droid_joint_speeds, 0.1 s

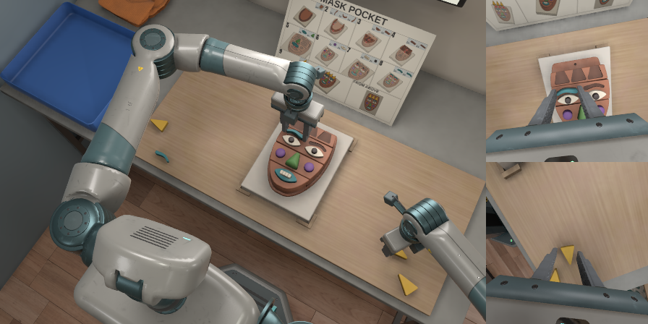R joints 72 67 -85 128 -103 85 4, 452 -343 53, 0 0 -100, 84 -54 0, 50. L joints 92 20 -97 97 91 -83 -104, 597 34 115, 0 0 -100, -1 -100 0, 53. Torso joints 692. Base. Camera 66 -211 1264, 30 26 -92, 51 -86 -8

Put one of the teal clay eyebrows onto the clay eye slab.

[0.00, 0.00, 0.00, 0.00, 0.00, 0.00, 0.00, 0.61, -0.03, 0.00, -0.01, -0.01, -0.03, 0.02, 0.00, 0.62, 0.000, 0.000, 0.000, 0.00]
